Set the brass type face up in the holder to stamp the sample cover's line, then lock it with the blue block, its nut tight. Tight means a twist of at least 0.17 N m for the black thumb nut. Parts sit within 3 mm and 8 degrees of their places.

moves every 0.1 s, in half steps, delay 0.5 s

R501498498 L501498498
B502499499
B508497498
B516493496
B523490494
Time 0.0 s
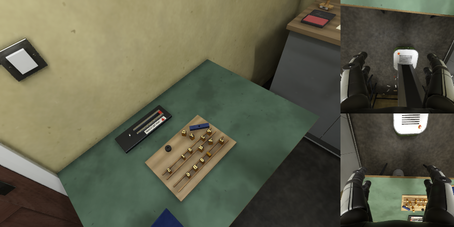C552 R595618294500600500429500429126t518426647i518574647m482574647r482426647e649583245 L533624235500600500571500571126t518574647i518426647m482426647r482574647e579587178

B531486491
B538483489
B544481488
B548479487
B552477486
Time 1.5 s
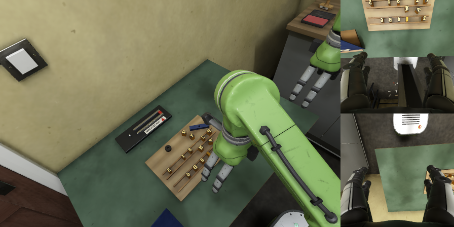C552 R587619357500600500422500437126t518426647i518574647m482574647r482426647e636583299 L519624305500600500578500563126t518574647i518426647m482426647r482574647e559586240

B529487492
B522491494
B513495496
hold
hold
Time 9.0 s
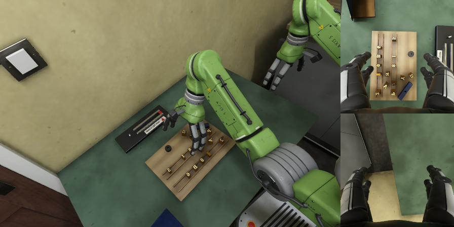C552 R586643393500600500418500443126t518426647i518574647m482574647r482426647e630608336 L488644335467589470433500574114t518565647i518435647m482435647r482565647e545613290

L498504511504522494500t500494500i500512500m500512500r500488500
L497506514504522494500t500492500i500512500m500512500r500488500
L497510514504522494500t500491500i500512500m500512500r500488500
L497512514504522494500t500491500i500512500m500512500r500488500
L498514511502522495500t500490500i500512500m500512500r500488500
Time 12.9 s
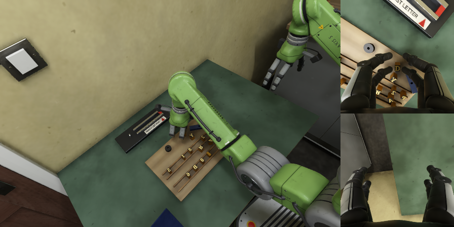C552 R586643393500600500418500443126t518426647i518574647m482574647r482426647e630608336 L483665355485599504527500596021t518519646i518482646m482482646r482518646e538624294

hold
Lt500495500i500504500m500504500r500496500
Lt500495500i500504500m500504500r500496500
Lt500495500i500504500m500504500r500496500
Lt500495500i500504500m500499500r500501500
Lt500495500i500504500m500499500r500501500
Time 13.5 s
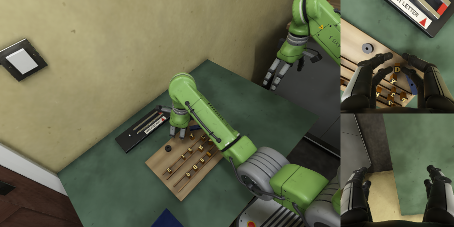C552 R586643393500600500418500443126t518426647i518574647m482574647r482426647e630608336 L484666356485599504527500596016t518516646i518483646m482483646r482517646e538624294

Lt500495500i500504500
Lt500497500i500504500
Li500505500
Lt500498499i500503499m500504499r500496499
Lt500493496i500509495m500510496r500489496
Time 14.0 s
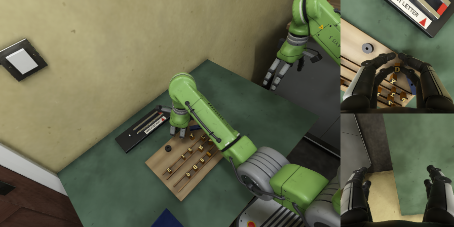C552 R586643393500600500418500443126t518426647i518574647m482574647r482426647e630608336 L484666356485599504527500596004t518509646i518489646m482486647r482514647e538624294

Lt500488494i500516492m500517493r500483493
Lt500486493i500519490m500520491r500480491
L499492498
L499482498
L499466498500496500500
L498448501500492500500
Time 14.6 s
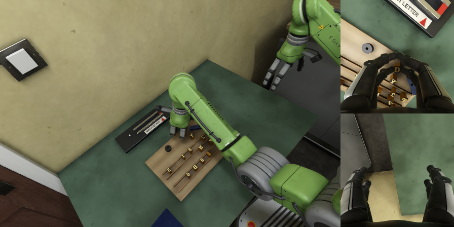C552 R586643393500600500418500443126t518426647i518574647m482574647r482426647e630608336 L484666356485599504527500596000t518504646i518493646m482487646r482513646e538624294

L491444503500478500500
L481454507500458500500
L472470510500434500500
L462486514500414500500
L459496515500400500500
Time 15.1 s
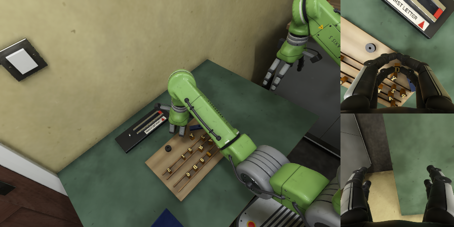C552 R586643393500600500418500443126t518426647i518574647m482574647r482426647e630608336 L483662355485599504525500597000t518503646i518493646m482488646r482513646e538623294

L459498517500396500500
L462496518501396502500
L464496519503396501500
L465498521503396501500
L467498525503396501500
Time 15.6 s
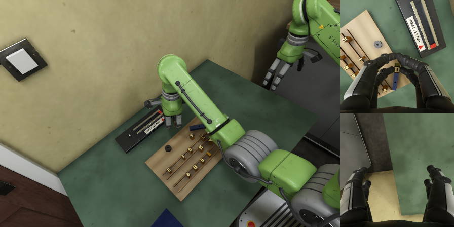C552 R586643393500600500418500443126t518426647i518574647m482574647r482426647e630608336 L477654358485599497480500598000t518503646i518493646m482488646r482513646e531616302

L467498527501396502500
L468498529501396502500
L470502530503402501500
L474508527503412501500
L480512522503430501500
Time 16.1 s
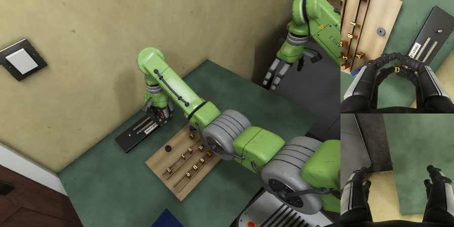C552 R586643393500600500418500443126t518426647i518574647m482574647r482426647e630608336 L467654363494599486409500541000t518503646i518493646m482488646r482513646e519610314

L487512516503454501500
L493510509503474501500
L499506503
L502502499
hold
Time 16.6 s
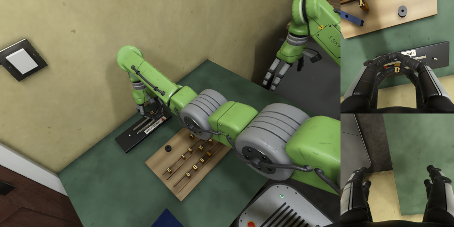C552 R586643393500600500418500443126t518426647i518574647m482574647r482426647e630608336 L459655370507599486411499454000t518503646i518493646m482488646r482513646e507599323

hold
hold
L503498497
hold
hold
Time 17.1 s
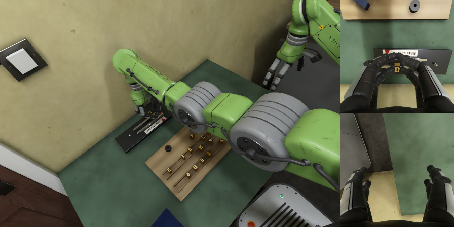C552 R586643393500600500418500443126t518426647i518574647m482574647r482426647e630608336 L456658373510599488424500435000t518503646i518493646m482488646r482513646e504593324

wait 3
L506510500500496500500
L507522502502492499500
L506526500
L504522499501496502500
L503518497
L501512497
L501506497
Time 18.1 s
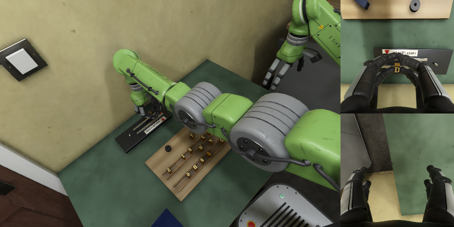C552 R586643393500600500418500443126t518426647i518574647m482574647r482426647e630608336 L457659373510599488425500434000t518503646i518493646m482488646r482513646e504594324

hold
hold
hold
hold
hold
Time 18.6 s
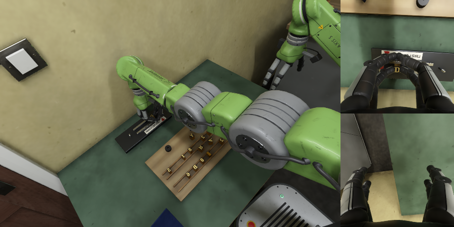C552 R586643393500600500418500443126t518426647i518574647m482574647r482426647e630608336 L457665374510599489427500431000t518503646i518493646m482488646r482513646e504593325

Lt500490495i500516492m500516493r500483493
Lt500501498i500505496m500507496r500493496
Lt500512501i500492500m500496500r500503500
Lt500515501i500487501m500493501r500507501
Lm500492501r500508501
Lt500506500m500495501r500505501
Lr500502500
hold
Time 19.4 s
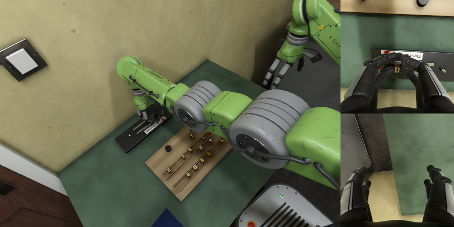C552 R586643393500600500418500443126t518426647i518574647m482574647r482426647e630608336 L457665374510599489427500432000t518505646i518493646m482488646r482513646e504593325

L505490496
L504480499
L505468492499506498500
L512456481499516496500
L525460457494536496500
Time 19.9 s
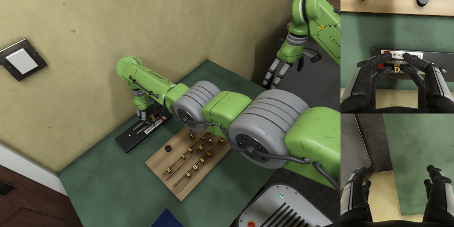C552 R586643393500600500418500443126t518426647i518574647m482574647r482426647e630608336 L457665374510599489427500432023t518520647i518480647m482480647r482520647e504593325

L537472431489560493500
L544488418485572493500
L544494422483570495500
L543496427484566497500
L543498427482570498500
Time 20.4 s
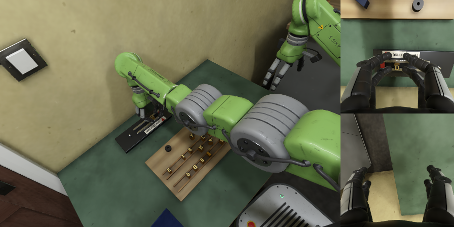C552 R586643393500600500418500443126t518426647i518574647m482574647r482426647e630608336 L458659372510599488424500435023t518520646i518480647m482480647r482520647e505596323

L549500418480580499500
L554502410477588502500
L557506407479590506500
L555512412481586507500
L544514433486566507500
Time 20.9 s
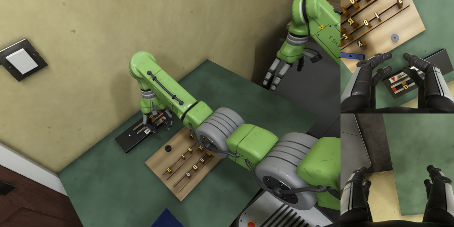C552 R586643393500600500418500443126t518426647i518574647m482574647r482426647e630608336 L466655356503597476402499481023t518520646i518480647m482480647r482520647e517608313

L529516457489542506500
L514514480492520503500
L504510494
L499504498
L501502497500500500500
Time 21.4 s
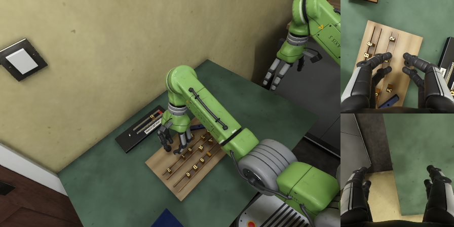C552 R586643393500600500418500443126t518426647i518574647m482574647r482426647e630608336 L480656332475592468419498559023t518520646i518480647m482480647r482520647e540616291

hold
L503498497
hold
L500510500
L500524500500498500500
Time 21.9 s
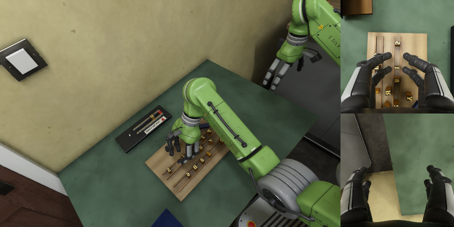C552 R586644393500600500418500443126t518426647i518574647m482574647r482426647e630608336 L483659326467589469432500574023t518520646i518480647m482480647r482520647e547620284

L501528497
L501522497500498500500
L502514499
L502506499
L501502497
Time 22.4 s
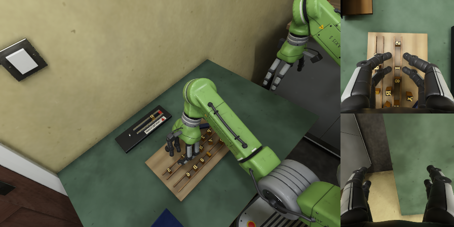C552 R586643393500600500418500443126t518426647i518574647m482574647r482426647e630608336 L483660326466589470432500574023t518520646i518480647m482480647r482520647e547621283

hold
hold
hold
Lt500495500i500505500m500506500r500495500
hold
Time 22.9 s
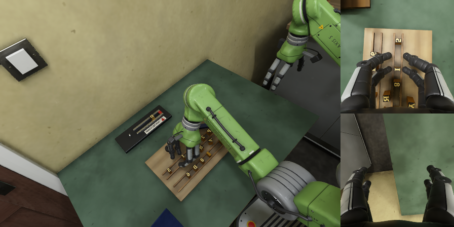C552 R586643393500600500418500443126t518426647i518574647m482574647r482426647e630608336 L483665326467589469431500573023t518520646i518480647m482480647r482520647e547623283

Lt500495500i500505500m500506500r500495500
Lt500495500i500506500m500506500r500495500
Lt500495500i500506500m500503500r500499500
Lt500495500i500506499m500501499
L502500499t500495500i500506500r500500499
Lt500495500i500505500
Lt500497500i500502500m500502499r500498499
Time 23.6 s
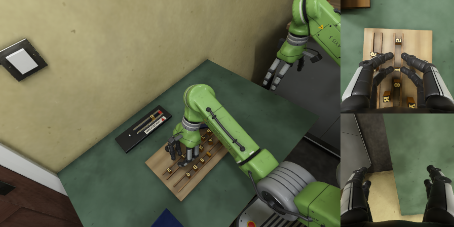C552 R586643393500600500418500443126t518426647i518574647m482574647r482426647e630608336 L483665326467589469431500573015t518515646i518484647m482484647r482517647e547623283

Lt500498498i500505497m500507498r500492498
Lt500494496i500511494m500514495r500486495
Lt500489493i500517490m500520491r500480491
Li500517491m500520491r500480491
Lt500489495m500520491r500480491
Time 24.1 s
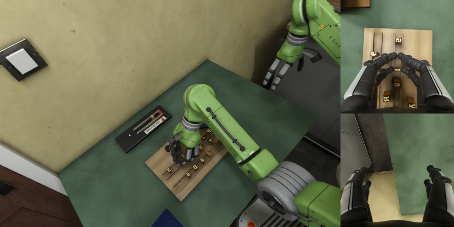C552 R586643393500600500418500443126t518426647i518574647m482574647r482426647e630608336 L483665326467589469431500573000t518508647i518492647m482485647r482517647e547623283

L501494497
L501484497
L499468503
L495450508
L483442523
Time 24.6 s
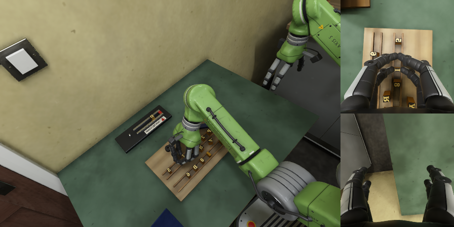C552 R586643393500600500418500443126t518426647i518574647m482574647r482426647e630608336 L483665326467589469431500573000t518506645i518495645m482487646r482515646e547623283

L465452545500502500500
L447468570
L430486594500502500500
L418496609500504500500
L414500614
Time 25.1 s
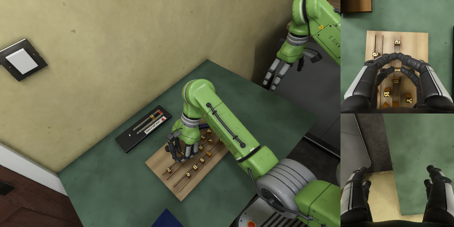C552 R586643393500600500418500443126t518426647i518574647m482574647r482426647e630608336 L483659327467589469431500573000t518505645i518495645m482487646r482515646e546620284

L419500611503504503500
L428506599505504502500
L442510581
L460512555505504502500
L479510531
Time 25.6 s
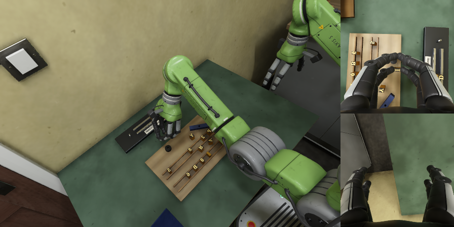C552 R586643393500600500418500443126t518426647i518574647m482574647r482426647e630608336 L470653344467589468432501573000t518505645i518495645m482487646r482515646e532612305

L494508513
L501506502
hold
L501500497
hold
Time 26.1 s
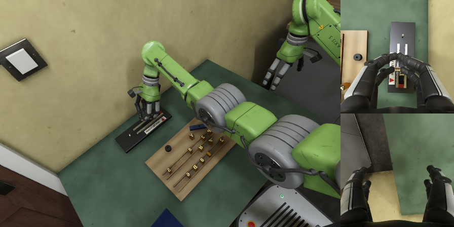C552 R586643393500600500418500443126t518426647i518574647m482574647r482426647e630608336 L450655370467589468434502575000t518505645i518495645m482487646r482515646e516597326

hold
hold
hold
hold
hold
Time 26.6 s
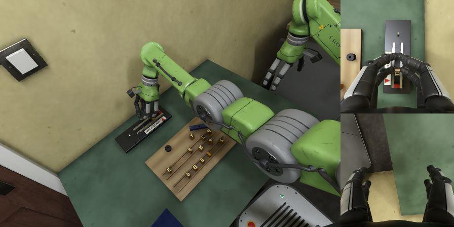C552 R586643393500600500418500443126t518426647i518574647m482574647r482426647e630608336 L449656372466589470434500575000t518505645i518495645m482487646r482515646e515597327

hold
L501510497
L503520497
L503526497
L504524499
L502520499
L504514499
L505504502
L510500505
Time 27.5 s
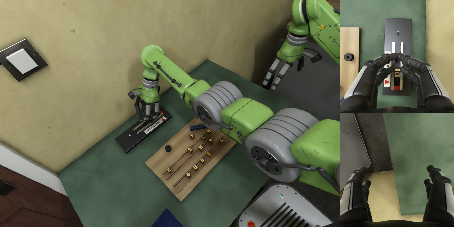C552 R586643393500600500418500443126t518426647i518574647m482574647r482426647e630608336 L449659371466589470434500575000t518505645i518495645m482487646r482515646e515597327

L516498509
L522498513
L523498515
L523498515
L519498512
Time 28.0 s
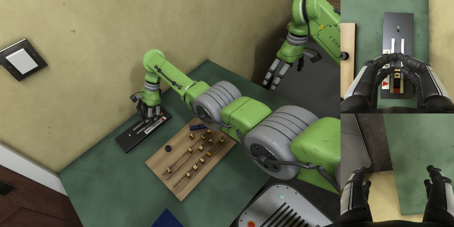C552 R586643393500600500418500443126t518426647i518574647m482574647r482426647e630608336 L449664372466589470434500575000t518505645i518495645m482487646r482515646e515598328

L515498507
L510498503
hold
hold
hold
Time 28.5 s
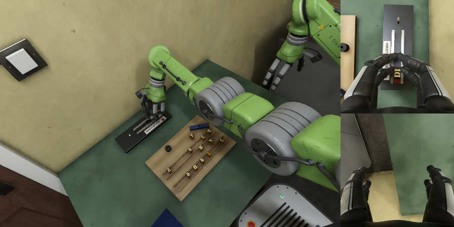C552 R586643393500600500418500443126t518426647i518574647m482574647r482426647e630608336 L454664376466589470435500576000t518505645i518495645m482487646r482515646e517597330

Lt500492496i500514493m500517492r500482493
Lt500501498i500503497m500508496r500491496
Lt500511501i500490501m500497500r500501500
Lt500513501i500485501m500493500r500505500
Li500487502m500493500r500505500
Lr500505500
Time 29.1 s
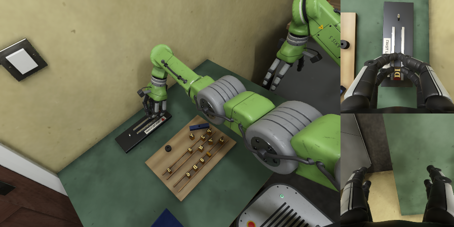C552 R586643393500600500418500443126t518426647i518574647m482574647r482426647e630608336 L455664377466589470434500575000t518505645i518495645m482487646r482515646e518597331

Lm500498501r500503501
hold
L501492496m500501500r500499500
L501482496
L509466495502498499500
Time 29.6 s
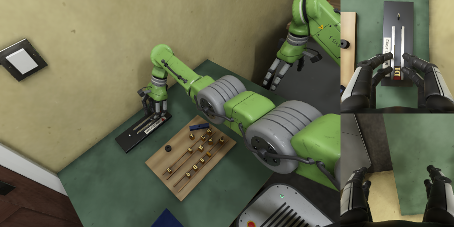C552 R586643393500600500418500443126t518426647i518574647m482574647r482426647e630608336 L456664377466589470434500576021t518519646i518482646m482480646r482519646e518597331

L523450492502492499500
L548448487503482497500
L582464479504472494500
L612482470506460493500
L634494464507450491500
